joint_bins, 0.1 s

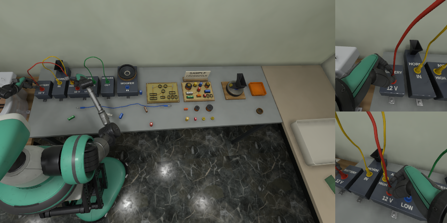R joints 37 12 -29 81 37 -57 37, 608 -8 914, -1 59 -81, 100 1 0, 0, tips 14 38 124, 17 56 126, 7 44 65, -10 42 58, -22 41 52. L joints 39 51 -44 91 49 -41 65, 608 233 911, 21 -55 -81, -93 -36 0, 0, tips 16 -37 124, 16 -57 125, 7 -44 65, -10 -42 58, -22 -41 52. Torso joints 308. Base. Camera -130 -466 2003, 41 -13 -90, -10 -99 10

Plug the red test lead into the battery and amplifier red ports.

127 129 129 129 129 127 127 35 128 126 128 128 130 128 128 128 128 128 127 129 128 128 129 128 129 128 129 129 127 128 36 128 130 128 128 126 128 128 128 128 128 128 128 128 128 128 128 128 128 128
